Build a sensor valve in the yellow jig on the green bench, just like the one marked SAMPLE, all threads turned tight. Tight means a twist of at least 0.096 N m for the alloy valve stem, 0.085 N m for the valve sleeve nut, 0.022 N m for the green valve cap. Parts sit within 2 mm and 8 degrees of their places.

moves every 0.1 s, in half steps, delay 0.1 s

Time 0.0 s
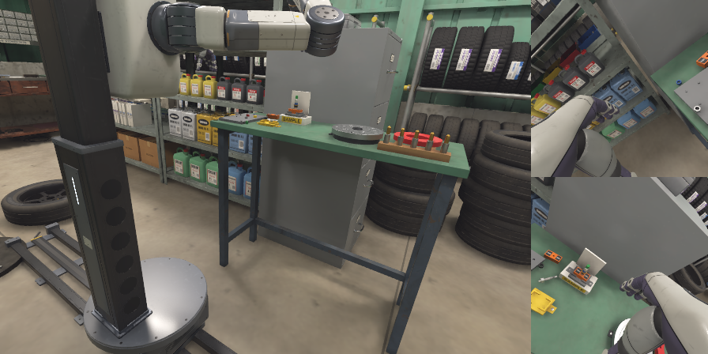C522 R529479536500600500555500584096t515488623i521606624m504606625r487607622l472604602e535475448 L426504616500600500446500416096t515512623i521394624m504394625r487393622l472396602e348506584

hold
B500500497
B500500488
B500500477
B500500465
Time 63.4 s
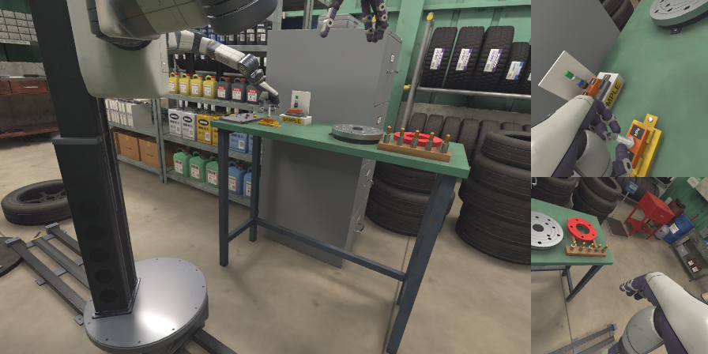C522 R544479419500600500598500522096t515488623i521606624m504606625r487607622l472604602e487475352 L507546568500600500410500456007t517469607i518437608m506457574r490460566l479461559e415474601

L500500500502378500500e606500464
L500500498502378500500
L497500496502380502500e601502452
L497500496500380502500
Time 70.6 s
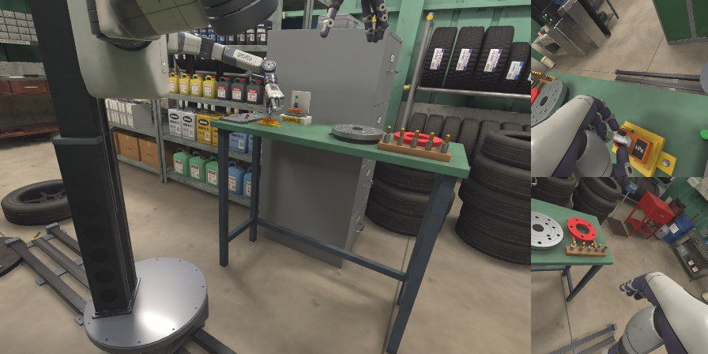C522 R545479419500600500598500522096t515488623i521606624m504606625r487607622l472604602e487475352 L508549568498600501456499590013t517473607i518433608m506457574r491460566l479461559e426480598

L498518502502404498500e443476514
L498516500500418498500e465478507
L500512500500438498500
L500506500500466498500
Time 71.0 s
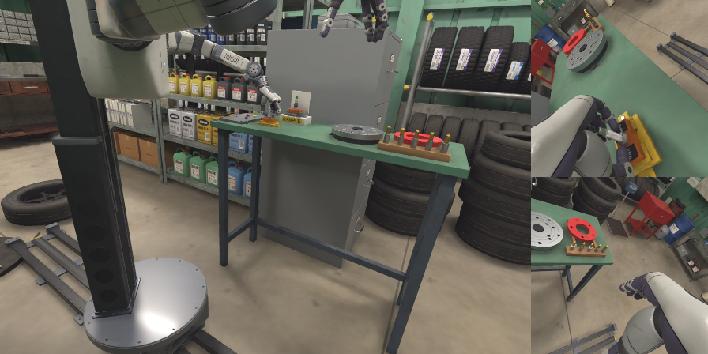C522 R544479419500600500598500522096t515488623i521606624m504606625r487607622l472604602e487475352 L508553568499600501413499550013t517473607i518433608m506457574r491460566l479461560e415476601

hold
L500500500
hold
Lt500496500i500505500
L500502500500502500500
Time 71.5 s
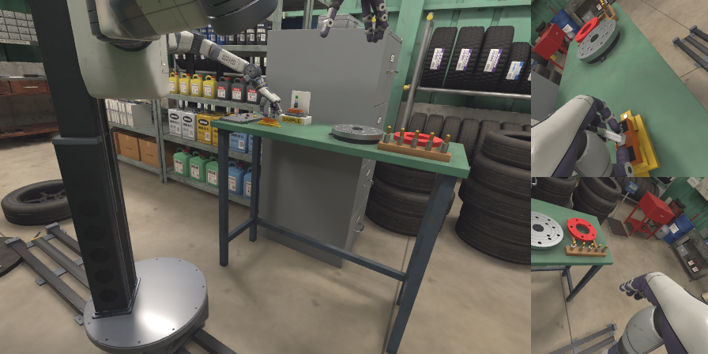C522 R545479419500600500598500522096t515488623i521606624m504606625r487607622l472604602e487475352 L508553568500600501409499541012t517472607i518433608m506457574r491460566l479461560e414475601

L500502500500506500500t500496500i500505500
L500502500i501505500
L500502500i501505500
Lt501503500i501505500
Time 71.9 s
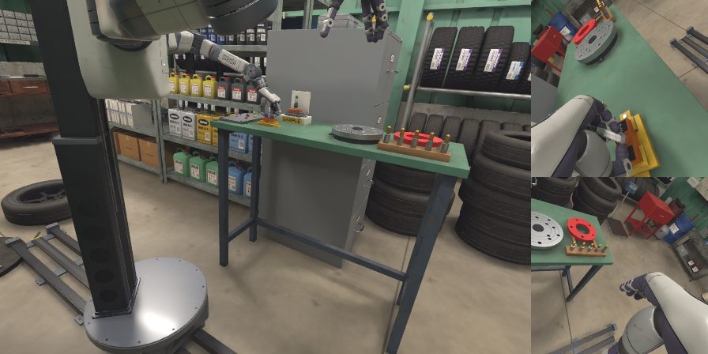C522 R545479419500600500598500522096t515488623i521606624m504606625r487607622l472604602e487475352 L508553568500600501410499543005t517469607i518439608m506457574r491460566l479461560e414475601

L500502500500502500500t501498498i501504498m500500499l500500499
L500502500500516500500t501491495i501508494m500500497r499500497l500500497
L500502500500532500500t501484492i502513491
L500500498498542500500t501486493m500500497r500500497l501500497
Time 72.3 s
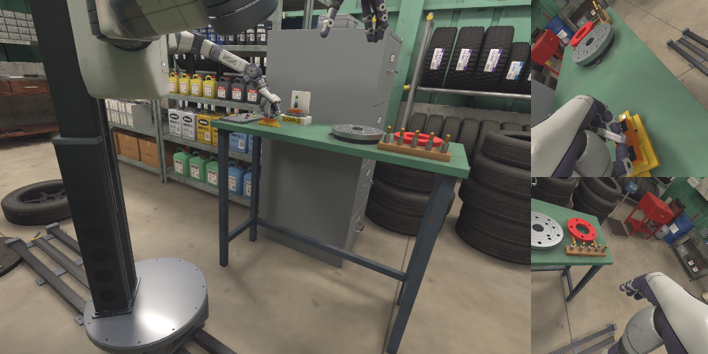C522 R545479419500600500598500522096t515488623i521606624m504606625r487607622l472604602e487475352 L508553568500600501413499549005t518468606i518440608m507457572r490460564l479461558e414475601

L502500498498546500500t501485492i503516491m500500497r500500497l501499498
L502500498500546500500t501485493m500500497l501499498
L502500498500546500500m500500497r500500497l500500498
L500502498500546500500t501485492m500500497r500499497l500500498
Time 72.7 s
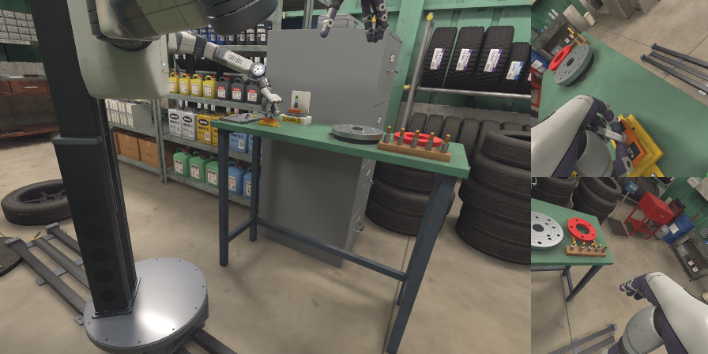C522 R545479419500600500598500522096t515488623i521606624m504606625r487607622l472604602e487475352 L508553568500600500433500574004t519468607i520441609m507457568r490460560l479460555e418478600

L500502498500546500500e533506492
L499502496500546500500m500500497r500499497l500499498
L499502496500546500500
L499502496500546500500
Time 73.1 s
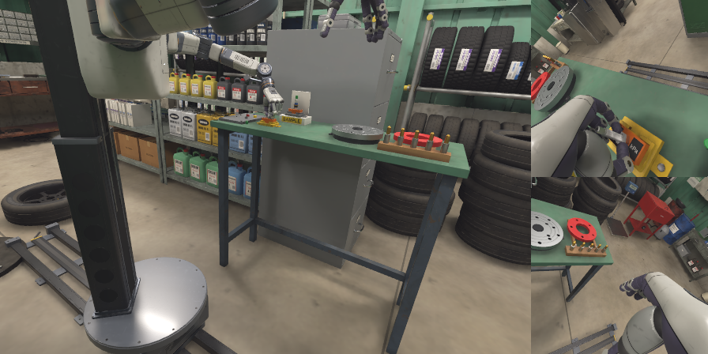C522 R545479419500600500598500522096t515488623i521606624m504606625r487607622l472604602e487475352 L508553568500600500457500591004t519468607i520441609m507457565r490459557l478459552e425480599

L497502496500546500500m500499498r500499499l500499499
L497502496500538502500
L498502498500528502500
L498502498500518502500m500499499r499499499
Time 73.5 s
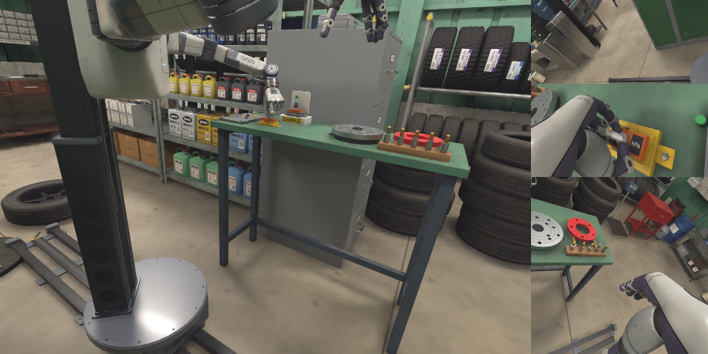C522 R545479419500600500598500522096t515488623i521606624m504606625r487607622l472604602e487475352 L508553567500600500479500598005t520468607i520441609m507456563r490458556l478458551e429481597

L498502498502516500500
L496502499502516500500e515492494
L496502499502516500500
L496502499500512500500
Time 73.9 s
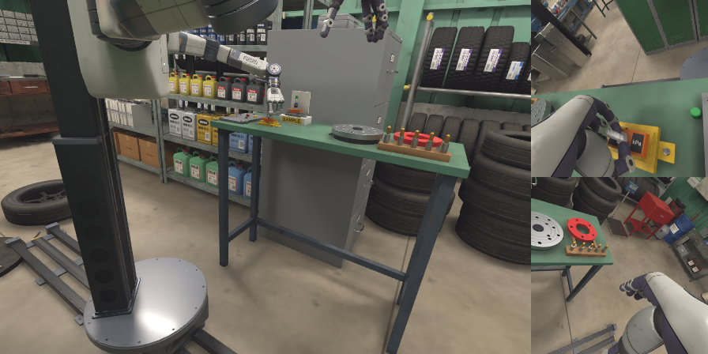C522 R545479419500600500598500522096t515488623i521606624m504606625r487607622l472604602e487475352 L509553567500600500489500599005t522468607i519440609m507455562r490457556l478458551e432481596

L500500500500496500500
hold
Lt496485491i502516489
hold
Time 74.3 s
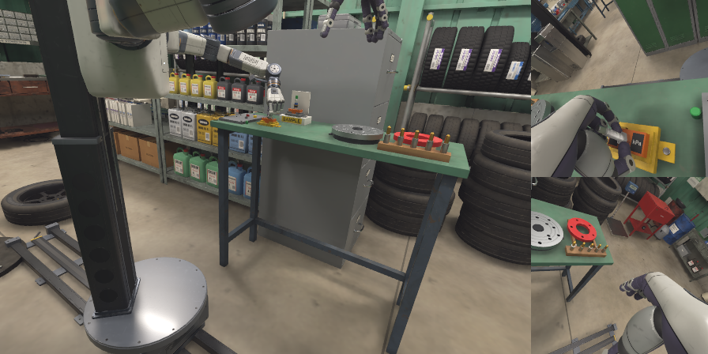C522 R544479419500600500598500522096t515488623i521606624m504606625r487607622l472604602e487474352 L509553567500600500488500599005t522468607i520440609m507455562r490457556l478458551e433481595

hold
Lt498491496i502510495
Lt501499500i501501500
Lt501502500i501498500
L500500500t500504500i500496500
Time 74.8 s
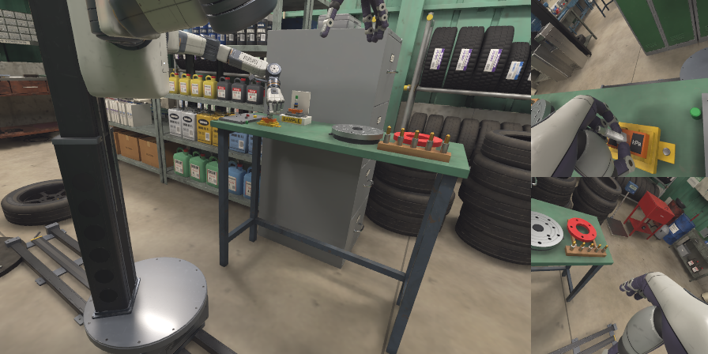C522 R545479419500600500598500522096t515488623i521606624m504606625r487607622l472604602e487474352 L509553567500600500488500599006t522469607i519440609m507455562r490457556l478458551e433481595

Lt499508500i499490499m500501502r500501502l500501501
Lt497508501m500501507r500501504l501502503
Lt497503499i499495499m500501508l501502506
Lt497499499i499499499m500501507r500501506l500500504
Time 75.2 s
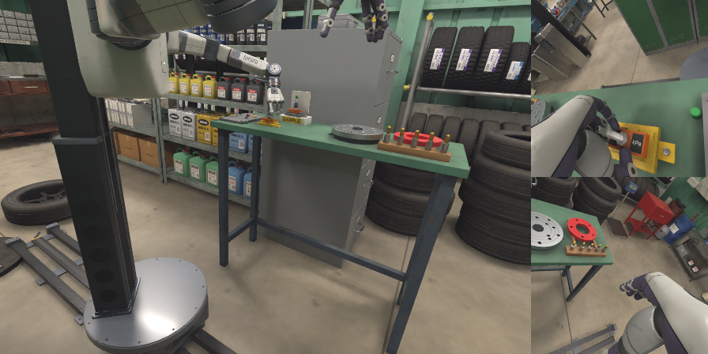C522 R545479419500600500598500522096t515488623i521606624m504606625r487607622l472604602e487474352 L509553567500600500488500599018t520477607i518431608m507456567r490459558l478460553e433481595

Lm500500505l500500502
Lr500500503l500500502
L500490500m500500502r500500502
L500470500r500500502
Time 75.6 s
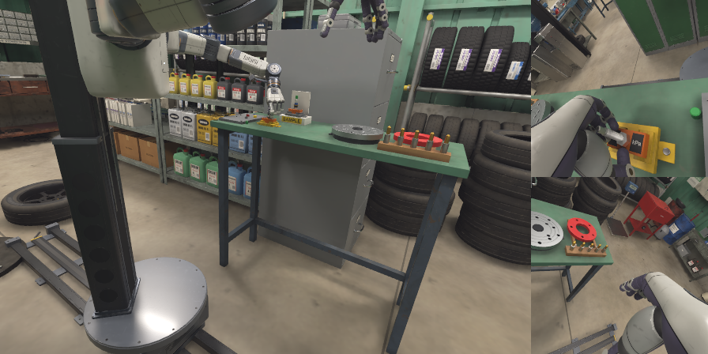C522 R545479419500600500598500522096t515488623i521606624m504606625r487607622l472604602e487474352 L509553567500600500488500599016t517475606i517431607m507456573r490459563l478460557e433481595

L500444500m500500501l501500501
L500422500r500500502
L500414500500498500500l501500501
L498426502500492500500l500501501
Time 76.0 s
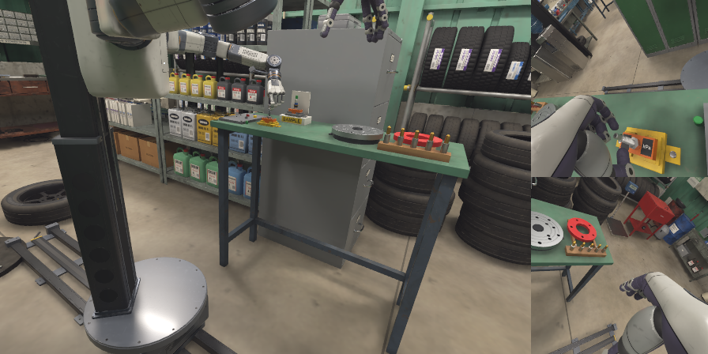C522 R545479419500600500598500522096t515488623i521606624m504606625r487607622l472604602e487474352 L509542567500600500488500599016t517474606i517431607m507456574r490459566l479460558e431478596

L497450510500478498500
L495478521501460496500
L494502531503440494500e436496521
L493518539503424492500e418494521
